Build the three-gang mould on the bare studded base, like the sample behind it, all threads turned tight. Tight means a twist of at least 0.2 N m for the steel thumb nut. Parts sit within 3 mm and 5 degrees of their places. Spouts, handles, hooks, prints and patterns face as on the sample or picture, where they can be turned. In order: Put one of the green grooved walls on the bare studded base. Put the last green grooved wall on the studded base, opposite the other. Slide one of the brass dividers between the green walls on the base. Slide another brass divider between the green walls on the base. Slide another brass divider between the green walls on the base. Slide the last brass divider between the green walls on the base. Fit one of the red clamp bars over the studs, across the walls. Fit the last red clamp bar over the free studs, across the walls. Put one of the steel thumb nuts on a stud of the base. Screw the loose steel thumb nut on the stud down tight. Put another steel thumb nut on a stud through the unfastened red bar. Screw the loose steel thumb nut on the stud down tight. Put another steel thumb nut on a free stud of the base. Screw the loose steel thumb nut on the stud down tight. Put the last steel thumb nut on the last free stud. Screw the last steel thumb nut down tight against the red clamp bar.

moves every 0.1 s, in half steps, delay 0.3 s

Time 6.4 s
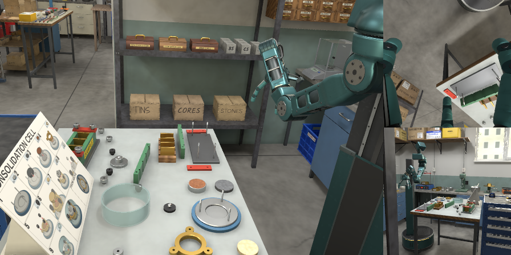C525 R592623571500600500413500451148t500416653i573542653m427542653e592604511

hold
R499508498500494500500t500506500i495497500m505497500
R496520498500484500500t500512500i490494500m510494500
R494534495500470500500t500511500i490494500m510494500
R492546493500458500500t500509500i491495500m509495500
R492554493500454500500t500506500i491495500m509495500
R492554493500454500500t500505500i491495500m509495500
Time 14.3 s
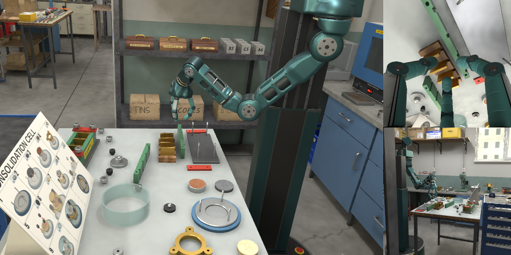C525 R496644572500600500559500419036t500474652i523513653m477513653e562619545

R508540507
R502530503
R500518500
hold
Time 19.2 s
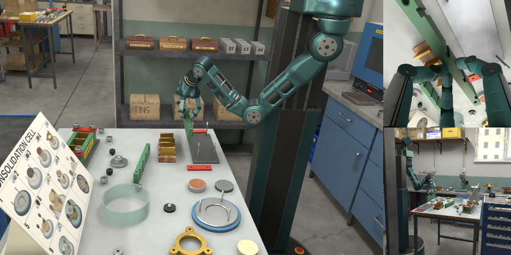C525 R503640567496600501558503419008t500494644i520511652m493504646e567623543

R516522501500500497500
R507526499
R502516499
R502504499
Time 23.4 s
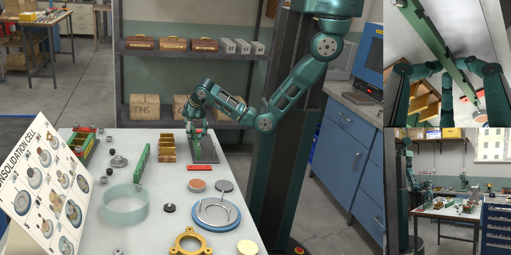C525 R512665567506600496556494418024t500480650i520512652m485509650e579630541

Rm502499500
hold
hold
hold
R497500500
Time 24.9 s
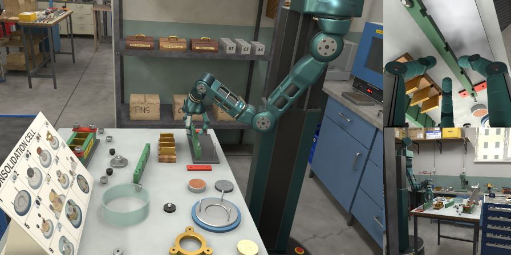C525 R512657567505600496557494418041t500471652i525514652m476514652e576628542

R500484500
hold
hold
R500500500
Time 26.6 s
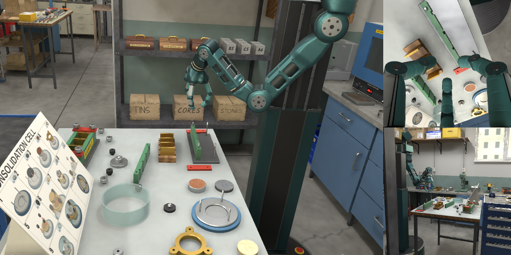C525 R512626567506600496557494418041t500471652i525514652m475514652e570608543

hold
hold
hold
B500500499
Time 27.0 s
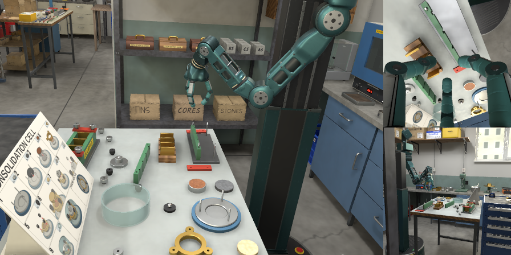C525 R512625567506600496557494418041t500471652i525514652m475514652e571604543

B501500494
B502500485
B503500476
R501500502 B504500468
B505500460
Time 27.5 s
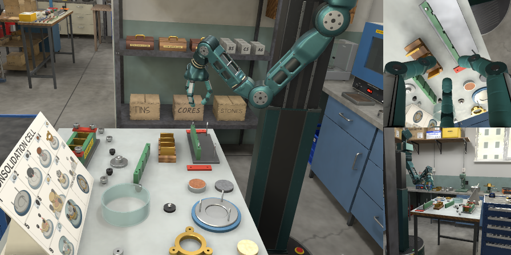C525 R512624568506600496556494418041t500471652i525514652m475514652e571604543

B505500453
B506500447
B507500440
B508499434
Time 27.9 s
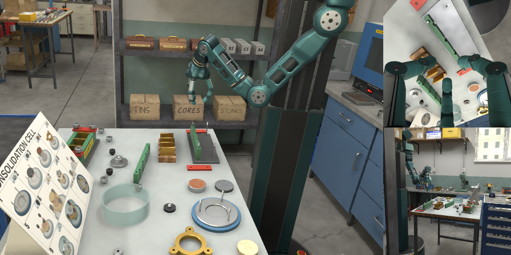C525 R514624575505600496549494413041t500471652i525514652m475514652e570604546

B509499429
B509499426
B509499422
R501498502 B510499418
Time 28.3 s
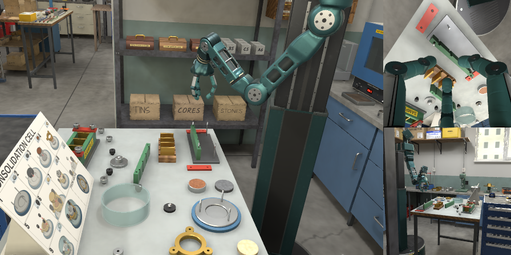C525 R519624590505600495533494406041t500471652i525514652m475514652e569604551

B510499416
B510499415
B510499415
B510499416
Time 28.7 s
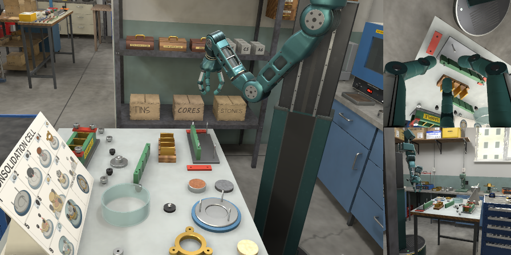C525 R530624607503600494511494401041t500471652i525514652m475514652e570604557

B510499417
B510499419
B510499422
B509499425
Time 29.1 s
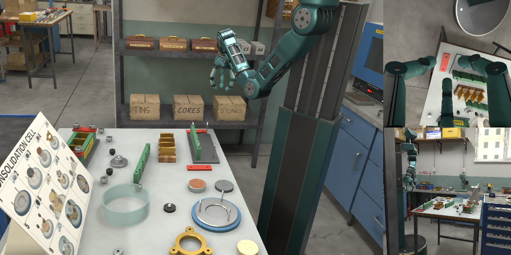C525 R545624622502600493485494401041t500471652i525514652m475514652e572604564

B508499430
B508499435
R500500500 B507499441
B506499447
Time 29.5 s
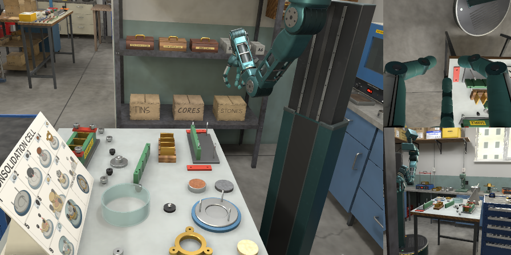C525 R563624633500600493463494407041t500471652i525514652m475514652e575604570

B505499453
B505499460
R500500500 B504500469
B503500477
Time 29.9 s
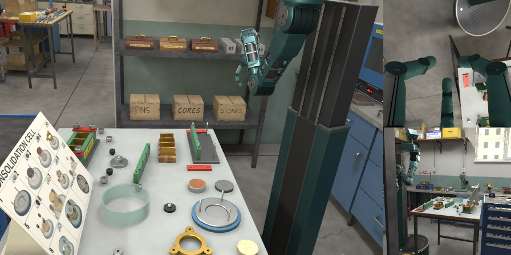C525 R578624638499600493447494416041t500471652i525514652m475514652e579604574

R497500500 B501500485
B500500492
hold
hold
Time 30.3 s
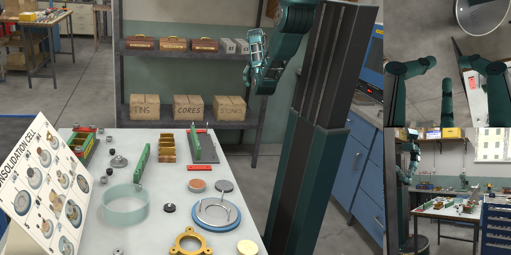C525 R586624639498600493439494421041t500471652i525514652m475514652e581604576

hold
hold
R476508496498504504500
R451518489497510510500
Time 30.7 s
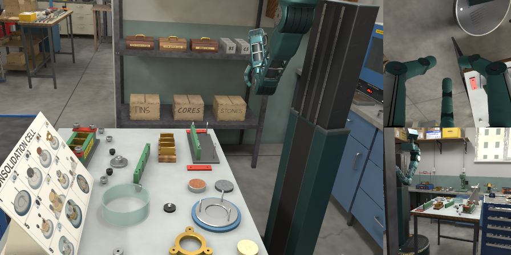C525 R587624639498600493438494422041t500471652i525514652m475514652e581604576

R424528483495514514500
R404534478493518518500
R394538474492520519500
R390540472492522519500
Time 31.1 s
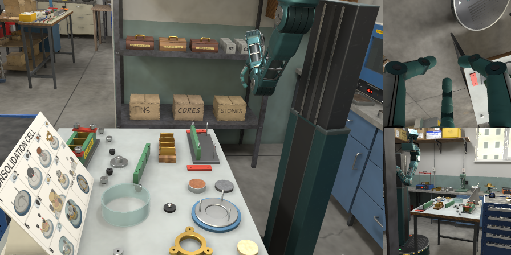C525 R580627638493599492434490425041t500471652i525514652m475514652e580605575

R387538471492522519500
R386536470493522521500
R387536468492524519500
R387536466492524519500
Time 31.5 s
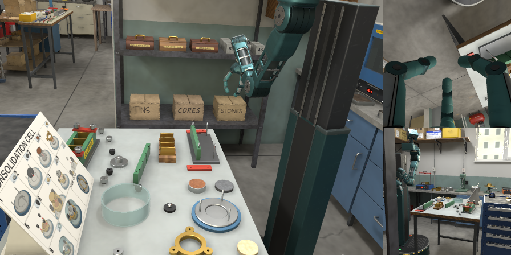C525 R557635632479597489426477437041t500471652i525514652m475514652e573606572

R386532464492524516500
R388530460492524516500
R389528457491526517500
R391526453489528516500
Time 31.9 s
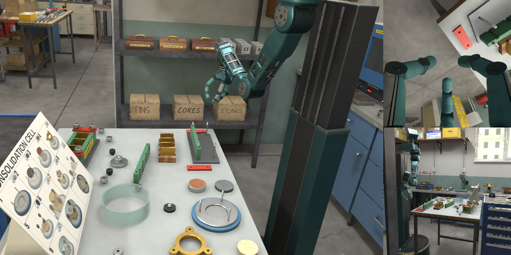C525 R533642625465593488421464451041t500471652i525514652m475514652e567607569

R391522448488530514500
R393520444489532511500
R397518438487534510500
R397516433485534509500
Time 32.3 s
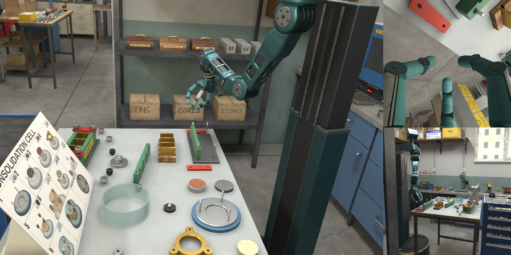C525 R509648616453588490417452470041t500471652i525514652m475514652e560606565

R404514425483536508500
R408512417482540506500
R416510411481542502500
R424508405480542500500
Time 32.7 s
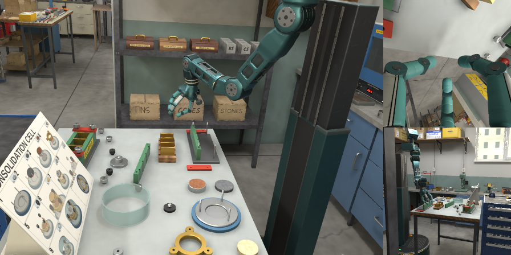C525 R486652602445583494417445496041t500471652i525514652m475514652e552605561

R432506396479544496500
R440504390478546492500
R453502387479546486500
R462502383478546482500
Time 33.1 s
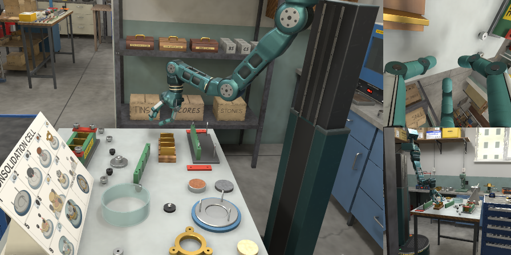C525 R469654583444583500421446528041t500471652i525514652m475514652e545604555

R475500380479546476500
R487496379481544472500
R501492380482544466500
R509486387485542464500
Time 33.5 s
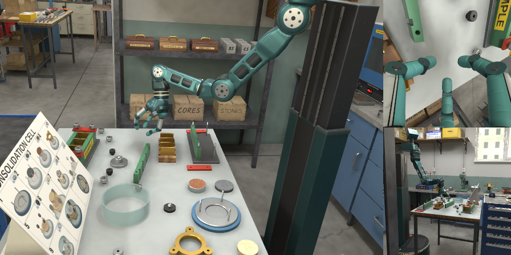C525 R459655558455589505431462561041t500471652i525514652m475514652e537601547

R517484401487536464500
R521486416489530466500
R520496441491520472500
R517508464493512478500
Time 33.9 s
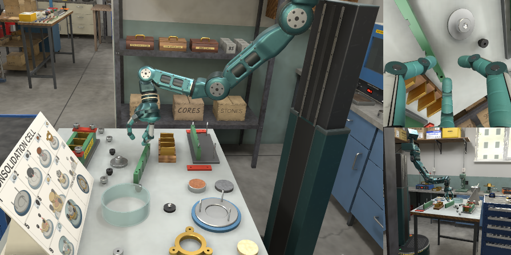C525 R460653533480598505447485584041t500471652i525514652m475514652e529597538

R512524483495506486500
R504530495
R501522502
R498508501
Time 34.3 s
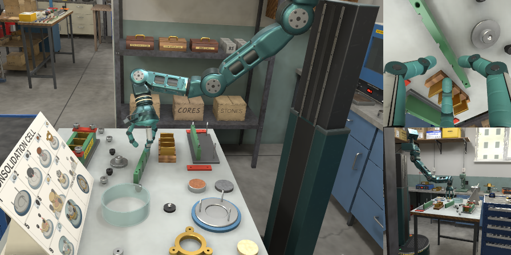C525 R465654521499600500457499590041t500471652i525514652m475514652e524593534

hold
R500500500
R501502502
R501514502
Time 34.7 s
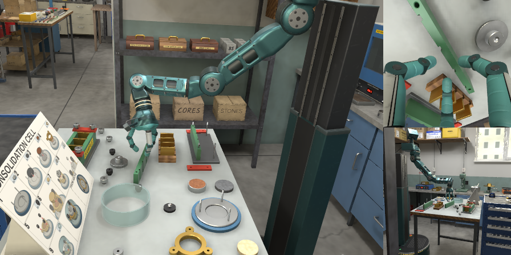C525 R465657521500600500458500591041t500471652i525514652m475514652e523592534

R501528502
R501536502503498500500
R500536500
R499530498500500500500
R500522500
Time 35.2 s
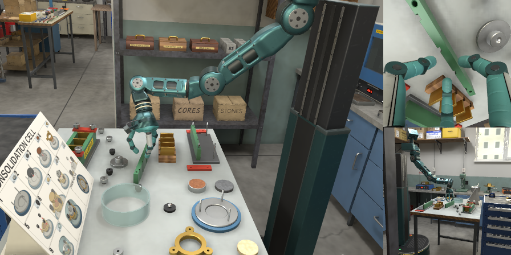C525 R465660521500600500458500591041t500471652i525514652m475514652e523591534

R501512502
hold
hold
Rt500502500i498499500m502499500
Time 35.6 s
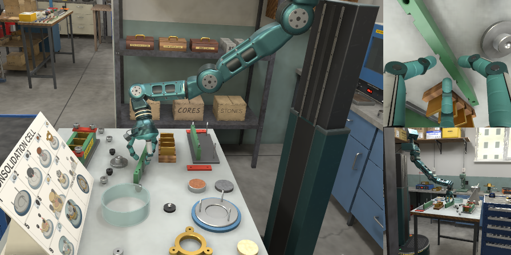C525 R465667521500600500457500590041t500471652i525514652m475514652e520589534

Rt500504500i496498500m504497500
Rt500504500
Rt500504500i496498500m504497500
Rt500504500i496498500m504497500
Rt500504500m504497500
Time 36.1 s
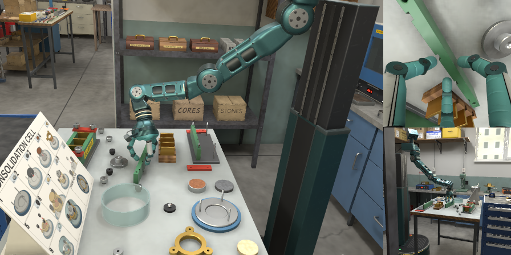C525 R466667521500600500457500590037t500473652i524514652m476514653e520589534

Rt500504500i501500500m505497500
Rt500504500m505497500
Rt500504500m505497500
Rt500504500m505497500
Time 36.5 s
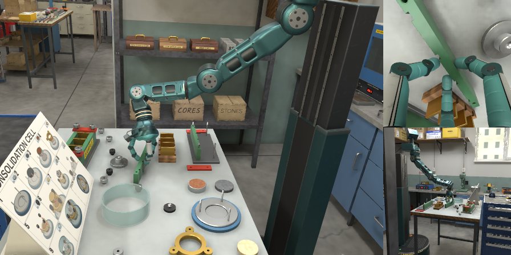C525 R465667521500600500457500590028t500478652i520512652m481511653e520589534

Rt500504500m505497500
Rt500504500m505497499
Rt500504500m505497499
Rt500504500m506497499
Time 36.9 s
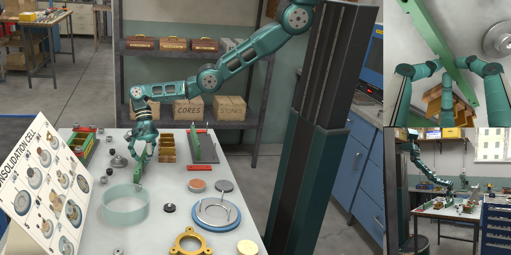C525 R466667521500600500457500590021t500483652i521512652m487508653e521589534

Rt500504500
Rt500499500m506497499
Rt500510494i485491493m515491490
Rt500522486i470483482m528484476
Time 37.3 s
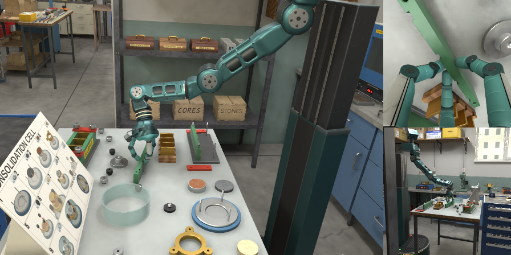C525 R466667521500600500457500590016t500488652i522513652m490506653e521589534

Rt500529480i462478471m536479463
Rt500523484i465480474m532482470
R499498498t500518488i470483481m527484476
Rt500520486i467481477m530483472
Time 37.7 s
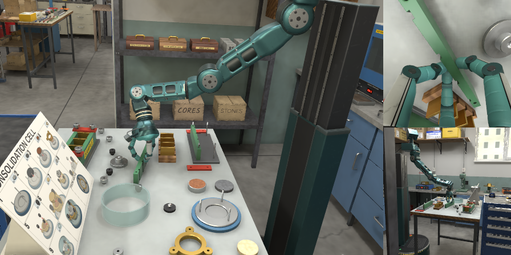C525 R466668522500600500457500590008t500493650i521512652m494503652e521589534

Rt500523483i464479473m533481467
R499496498t500524482i463478471m534480465
R499480498
R499462498t500524482
R497438500
R502420506500504503500
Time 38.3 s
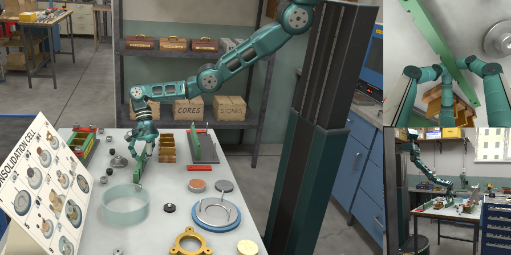C525 R466668521500600501457500590007t500494649i520512652m495503651e521589534

R506432528500514503500
R512456554501524504500
R515476582501532504500
R519482599501534504500
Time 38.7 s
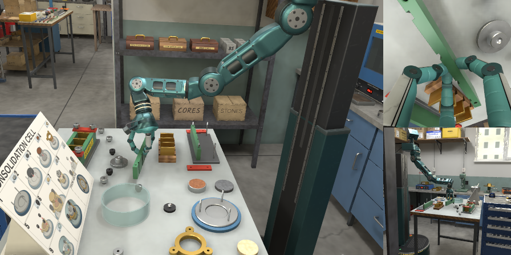C525 R465658521500600500458500591007t500494649i520512652m495503651e524592534

R522486610501536504500
R526488609502534506500
R530488608504532505500
R532486604504530505500
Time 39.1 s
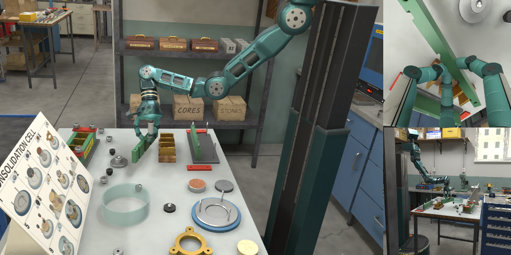C525 R468653537498600501478499598007t500494649i520512652m495503651e530598541

R534484603504530505500
R537484603504532505500
R543484601502534503500
R549482596502534503500
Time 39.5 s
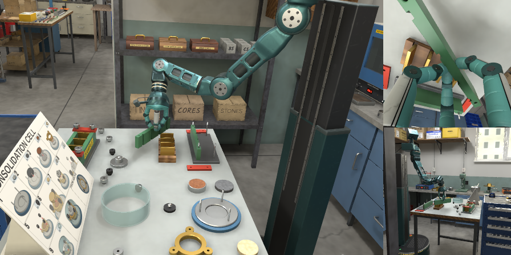C525 R474652560496600503502497600007t500494649i520512652m495503651e537601550

R553482588504534502500
R558482582504538502500
R557482567501538502500
R557482554500538500500
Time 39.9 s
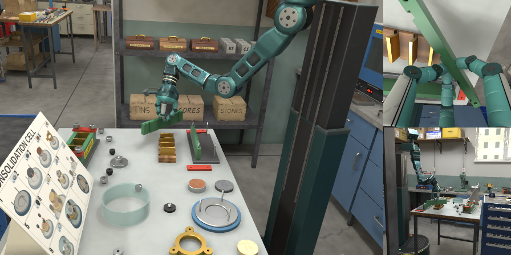C525 R482650582495600505526496596007t500494649i520512652m495503651e544602558

R553482542500538500500
R555484536500538500500
R555482528498538501500
R554482521497538500500
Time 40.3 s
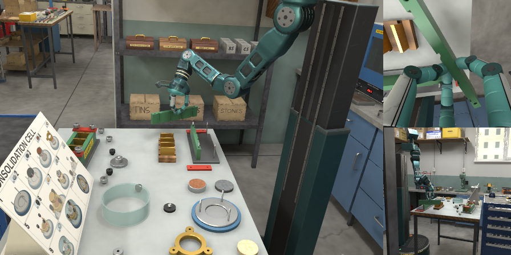C525 R494648597496600507552496586007t500494649i520512652m495503651e551604563

R553484517497538500500
R554484514497538500500
R555484513498540501500
R554484511500540500500
